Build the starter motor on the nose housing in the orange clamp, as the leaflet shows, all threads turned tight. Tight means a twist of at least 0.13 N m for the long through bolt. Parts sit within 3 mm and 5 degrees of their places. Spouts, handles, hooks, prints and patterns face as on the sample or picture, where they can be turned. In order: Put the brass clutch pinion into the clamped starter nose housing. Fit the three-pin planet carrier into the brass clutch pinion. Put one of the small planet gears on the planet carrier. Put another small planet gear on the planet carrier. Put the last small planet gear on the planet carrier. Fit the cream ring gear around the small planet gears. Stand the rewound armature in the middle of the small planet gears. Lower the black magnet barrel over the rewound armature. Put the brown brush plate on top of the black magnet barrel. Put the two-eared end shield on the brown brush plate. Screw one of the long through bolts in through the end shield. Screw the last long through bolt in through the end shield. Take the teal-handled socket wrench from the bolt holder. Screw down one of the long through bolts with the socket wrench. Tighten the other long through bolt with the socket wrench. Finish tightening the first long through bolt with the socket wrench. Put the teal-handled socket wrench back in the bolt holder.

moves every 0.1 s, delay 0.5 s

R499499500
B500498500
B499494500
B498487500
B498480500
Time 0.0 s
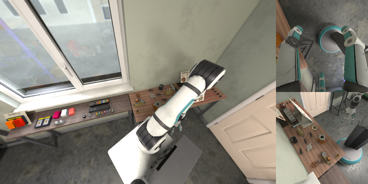C550 R583728330500600499424500435158t500410647i585472647m553573647r447573647l415472647e571565322

B497474500
B496469500
B496463500
B496458500
B495454500
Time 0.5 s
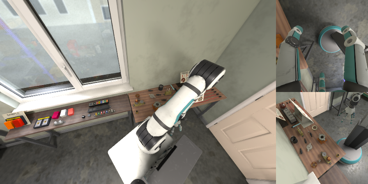C550 R584728331501600499424500435158t500410647i585472647m553573647r447573647l415472647e572564323

B494451500
R500500500 B493448499
B493445499
B494444500
B494443500
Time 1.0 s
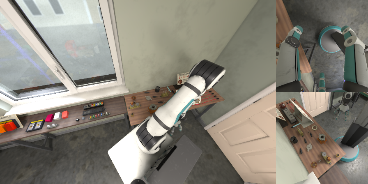C550 R583728330501600499424500435158t500410647i585472647m553573647r447573647l415472647e572564322

B493443500
B493443500
B494445500
B494447500
B494450500
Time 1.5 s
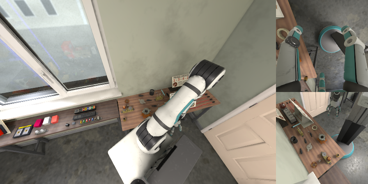C550 R583728330500600499424500435158t500410647i585472647m553573647r447573647l415472647e571565322

B495453500
B495457500
B495462500
B496468499
B497473499
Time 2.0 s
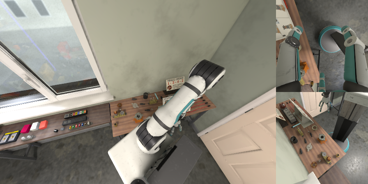C550 R583728330500600499424500435158t500410647i585472647m553573647r447573647l415472647e571565321

B498479500
B498486501
B499492500
hold
hold
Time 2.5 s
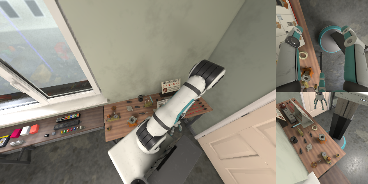C550 R583728330500600499424500435158t500410647i585472647m553573647r447573647l415472647e570564321

hold
hold
hold
R499501500
R499505500e500506500
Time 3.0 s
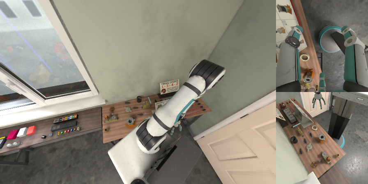C550 R583728330500600499424500435158t500410647i585472647m553573647r447573647l415472647e571564322

R499512499e500513499
R499519499e500520500
R499524499e502524502
R499524500e502525502
R499523500e502523501
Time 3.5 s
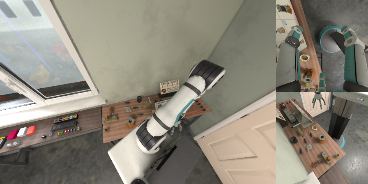C550 R583728330500600499424500435158t500410647i585472647m553573647r447573647l415472647e571565322

R499521500e501522500
R499520500e500521500
R499519500e499520499
R499520500e499521499
R499522499e500522500
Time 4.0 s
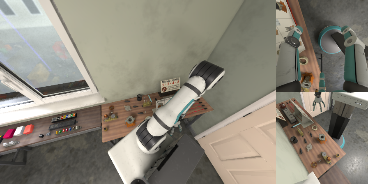C550 R583730330500600499424500435158t500410647i585472647m553573647r447573647l415472647e572566322

R499521499e500521500
R499520500e500520500
R499517500e498518499
R499512500e496513497
hold
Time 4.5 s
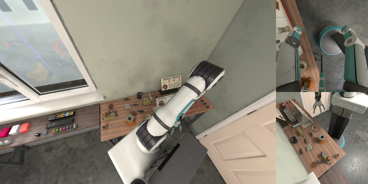C550 R583730330500600499424500435158t500410647i585472647m553573647r447573647l415472647e572566322

hold
hold
hold
hold
R493495502t500502500i498501500m499499500r501499500l502501500
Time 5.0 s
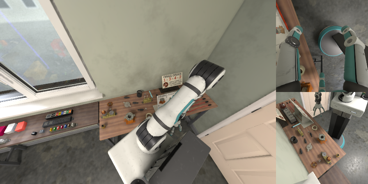C550 R583728330500600499424500435158t500410647i585472647m553573647r447573647l415472647e571564322

R486490505t500505500i495502500m497496500r503496500l505502500
R476489510t500508500i492503500m495493500r505493500l508503500
R466492513t500510500i491503500m494492500r506492500l509503500
R457495518t500510500i490503500m494491500r506491500l510503500
R452497519t500508500i490503500m494491500r506491500l510503500
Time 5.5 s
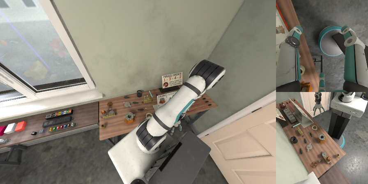C550 R582727331500600499424500435158t500411647i585472647m553572647r447572647l415472647e570564322

R461499515t500506500i490503500m494491500r506491500l510503500
R473501509500500500500t500505500i490503500m494491500r506491500l510503500
R481502506t500506500i490503500m493491500r507491500l510503500
R487502503t500507500i490503500m493491500r507491500l510503500
R494501501t500508500i489503500m493491500r507491500l511503500
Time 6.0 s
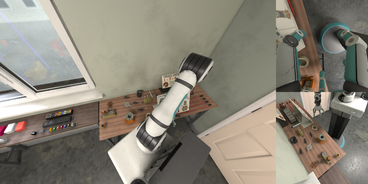C550 R564723339500600499424500435135t500425647i571477647m544561647r456561647l429477647e557559329

Rt500508500i489504500m493491500r507491500l511504500
Rt500508500i489504500m493491500r507491500l511504500
Rt500509500i489504500m493491500r507491500l511504500
Rt500508500i489504500m493490500r507490500l511504500
Rt500509500i489504500m493490500r507490500l511504500
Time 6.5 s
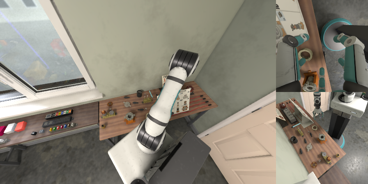C550 R555723342500600499424499435107t500434647i557481647m535548647r465548647l443481647e550559334

Rt500510500i488504500m493490500r507490500l512504500
Rt500511500i488504500m493490500r507490500l512504500
R499499499t500512499i488504499m493490499r507490499l512504499
Rt500512499m496495499r504495499
Rt500511500i494502500m496495500r504495500l506502500
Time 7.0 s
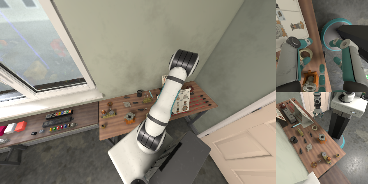C550 R555723342500600499424499435076t500447647i541487647m525534647r475534647l459487647e550559334

Rt500511500i496501500m497496500r503496500l504501500
Rt500511500m498497500r502497500
Rt500509497i486504494m492488494r508488494l514504494
Rt500501500i499500500m500499500r500499500l501500500
R498498500t500501501
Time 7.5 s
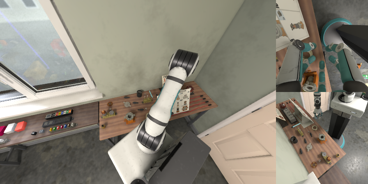C550 R555723342500600499424499435046t500464646i526492646m517523647r483523647l474492646e550559334

R494494502t500507498i493502497m496494497r504494497l507502497
R490491504500500500500t500499500i503499501m502503501r498503501l497499501
R481491508t500500501
R470493511t500497502
R459495516
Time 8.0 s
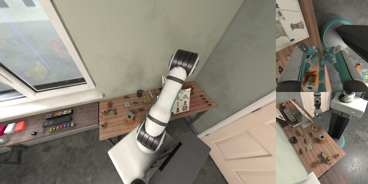C550 R555723342500600499424499435031t500474646i521493645m513517646r487517646l479493645e550559334

R451498519
R447500521
R446502521
R446502520
R446502519501500501500
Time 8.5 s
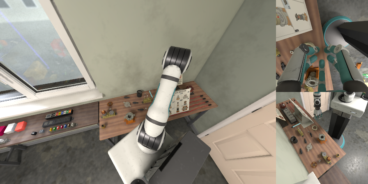C550 R542719347500600499424500435033t500475647i523492646m515520646r485520646l477492646e538556335

R446502516
R446503512
R445503509
R444502506
R445502502
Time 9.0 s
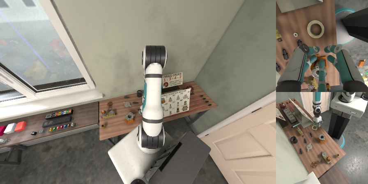C550 R514720358500600500424500435034t500475647i523492646m515520646r485520646l477492646e515557340

R447503498
R447503494
R447502491
R447502488
R448503485
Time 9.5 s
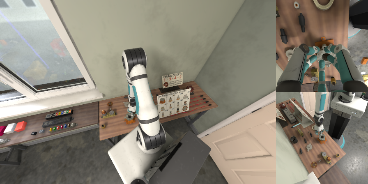C550 R485722362500600500424500435034t500475647i523492646m515520646r485520646l477492646e495560339

R449503481
R450502478
R450502476
R450503474
R451504473
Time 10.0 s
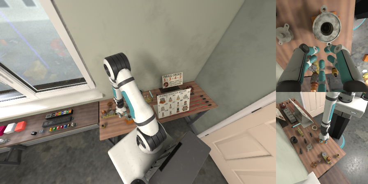C550 R457724357500600500424500435034t500475647i523492646m515520646r485520646l477492646e477564332

R453504472
R457505475
R463506479
R473507485
R483508490
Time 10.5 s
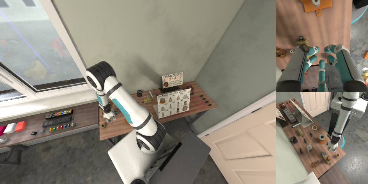C550 R429726344500600501424500435034t500475647i523492646m515520646r485520646l477492646e461569321

R491506495
hold
hold
hold
hold
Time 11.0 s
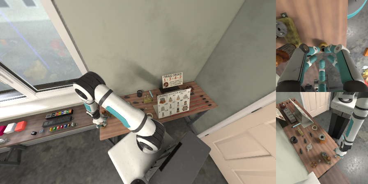C550 R412730334500600500424500435034t500475647i523492646m515520646r485520646l477492646e452575314

hold
R502499500
R503499500
hold
hold
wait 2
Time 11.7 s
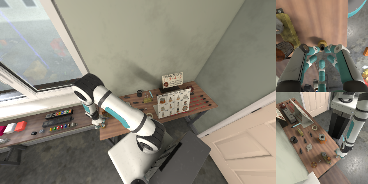C550 R411731333500600500424500435034t500475647i523492646m515520646r485520646l477492646e451576314

hold
R503510500500499500500
R504521500
R503524500
R501519500
R501511500500500500500
R502503499
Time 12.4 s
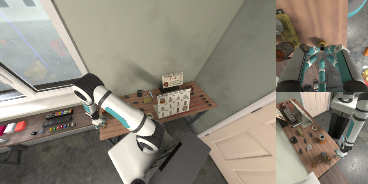C550 R411732334500600500425500434034t500475647i523492646m515520646r485520646l477492646e451577314

hold
hold
Rt500502500i499500500m499499500r501499500l501500500
Rt500506500i496502500m497496500r503496500l504502500
Rt500509500i492503500m495493500r505493500l508503500
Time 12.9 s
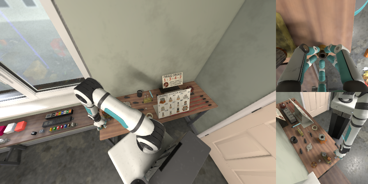C550 R412741333500600500425500434034t500475647i523492646m515520646r485520646l477492646e448584316

Rt500506500i490503500m494491500r506491500l510503500
Rt500506500i495501500m497496500r503496500l505501500
Rt500501500i499500500m500500499r504496500l503501500
Rt500507496i491503495m494493495r505494495l508503495
Rt500512493i483506490m489486490r510487490l516506490
Rt500513493i483506490m489485490l516505490
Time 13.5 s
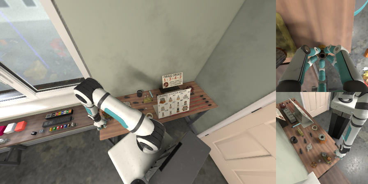C550 R412741333500600500425500434023t500482647i519494647m512516647r488516647l481494647e448584316

Rt500511494
Ri484504490
hold
hold
R502491500
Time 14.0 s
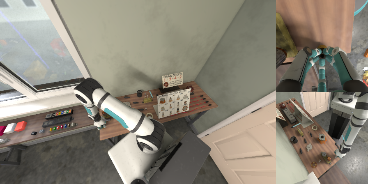C550 R412741333500600500425500434017t500484647i516495647m511514647r491513646l484495646e448584316

R504484501500501500500
R510481503500502500500
R519481506500502500500t500512493i483504490m489485490r510487490l516506490
R530481510500502500500t500513492i481505488m488484488r511485488l518507488
R538481513500502500500t500515492i479506487m486482487r513483487l520507487
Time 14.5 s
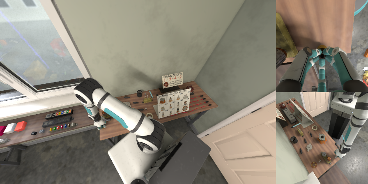C550 R412741333500600500425500434017t500484646i516495646m511514646r490513646l485495646e448583316

R545481515500502500500t500515491i478506486m486481486r513482486l520508486
R548481516500502500500
R550481516500502500500
R550482516500502499500
R550482516500503499500
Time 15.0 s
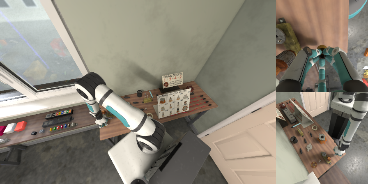C550 R421731337500600500423500436017t500484646i516495646m511514646r491513646l485495646e456573318

R550482517
R550482517500502500500
R550482516500503500500i478505486m485482486
R546486515500503499500
R541490513500502499500
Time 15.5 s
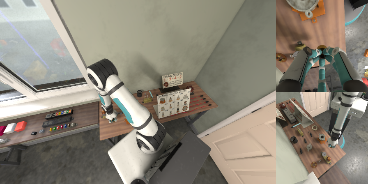C550 R446722345500600500420500440017t500485646i516496646m511513646r491513646l485495646e472561325

R533497510500502499500
R524503508
R514512504500501499500
R507517502500502500500
R503518501
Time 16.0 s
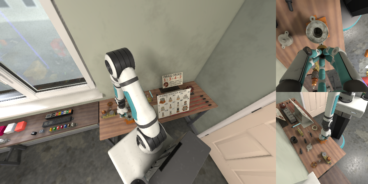C550 R471714354500600500418500443017t500485646i516495646m511513646r491513646l485495646e489554329

R501515500
R501508499m484483486l520507487
R501502499
hold
hold
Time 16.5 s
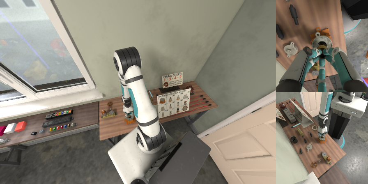C550 R480719357500600499416500446017t500485646i516495646m511513646r491513646l485495646e491559336

hold
hold
hold
hold
R501500500
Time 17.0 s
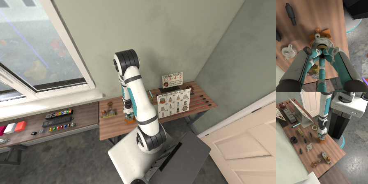C550 R480723357500600499416500446017t500485646i516495646m510514646r491513646l485495646e490561337

R501502499
R501504499
R501505499t501515491i477504486r514483486l520509487
R501505500
R501503500
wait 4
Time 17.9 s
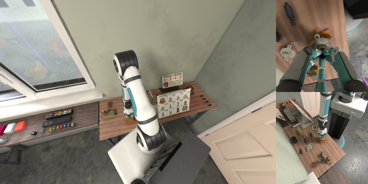C550 R480725357500600499416500446017t500485646i516495646m511514646r491513646l485495646e489563339

hold
R500499499
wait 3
R501506499
R501512499
R501513500
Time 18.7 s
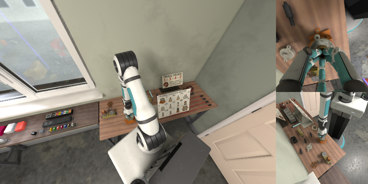C550 R480726357500600499416500446017t500485646i516495646m511514646r491513646l485496646e489563339

R501511499499500500500
R501510498i479507487m487483487r513483487l522507486
hold
hold
R500502497
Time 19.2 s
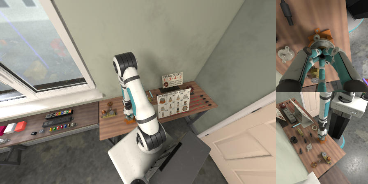C550 R480729357500600499416500446016t500484646i515495646m510512645r490512646l484495647e488566342

R500496497
R501496498
hold
hold
hold
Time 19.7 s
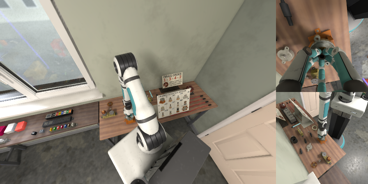C550 R480729357500600499416499446016t500483647i515495646m510512645r490512645l484494647e488566342

hold
hold
R500506498
R500512498i478506486m486482486l521508486
R501510497
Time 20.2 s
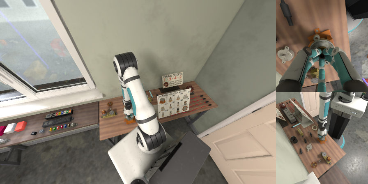C550 R480728357500600499416499446016t500484646i516495646m510512646r490512646l485494646e488566341

R500509497i479507487m487484488
hold
hold
R500502497
R500496496
R500496497
